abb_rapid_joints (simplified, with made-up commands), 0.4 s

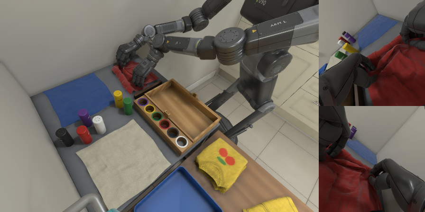R joints 21 23 -14 68 64 -29 -43, 595 -250 24, 40 17 -90, 83 35 44, 0, tips 15 49 120, 22 59 125, 4 57 124, -12 54 122, -28 56 109. L joints 58 -19 -94 36 24 -68 98, 534 -115 14, 4 -2 -100, -93 -38 -3, 18, tips 15 -33 123, 21 -64 125, 4 -67 125, -13 -61 122, -27 -63 109. Torso joints 399. Base. Camera 675 500 608, -25 -57 -78, -95 30 8
T_ROB_R: MoveAbsJ [20.7,22.5,-14.3,67.7,63.8,-28.5,-43.4], v10, fine, tool0;
T_ROB_R: g_MoveTo 0.0;
T_ROB_R: Set_thumb [14.8,48.7,119.9];
T_ROB_R: Set_index [21.7,59.4,125.0];
T_ROB_R: Set_middle [3.9,57.4,124.1];
T_ROB_R: Set_ring [-12.3,54.3,122.0];
T_ROB_R: Set_little [-27.8,56.1,109.1];
T_ROB_L: MoveAbsJ [58.0,-18.5,-94.0,36.3,24.4,-68.4,98.2], v10, fine, tool0;
T_ROB_L: g_MoveTo 17.8;
T_ROB_L: Set_thumb [15.4,-33.0,122.8];
T_ROB_L: Set_index [21.0,-64.2,124.9];
T_ROB_L: Set_middle [4.2,-67.3,124.9];
T_ROB_L: Set_ring [-12.6,-61.1,121.9];
T_ROB_L: Set_little [-27.0,-63.0,109.3];
Set_torso [398.7];
Set_base [0.0,0.0,0.0];

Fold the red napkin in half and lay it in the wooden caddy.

T_ROB_R: Set_thumb [18.8,68.6,108.9];
T_ROB_R: Set_index [20.3,42.8,118.6];
T_ROB_R: Set_middle [4.4,50.2,120.9];
T_ROB_R: Set_ring [-12.3,54.3,122.1];
T_ROB_R: Set_little [-27.7,56.1,109.2];
T_ROB_L: MoveAbsJ [57.7,-18.6,-94.0,36.1,24.5,-68.2,98.2], v10, fine, tool0;
T_ROB_L: g_MoveTo 20.8;
T_ROB_L: Set_thumb [14.6,-28.8,123.7];
T_ROB_L: Set_index [21.0,-63.4,125.0];
T_ROB_L: Set_middle [4.2,-65.5,124.4];
T_ROB_L: Set_ring [-12.6,-60.7,121.8];
T_ROB_L: Set_little [-27.1,-62.9,109.3];
Set_base [-0.1,0.0,0.0];
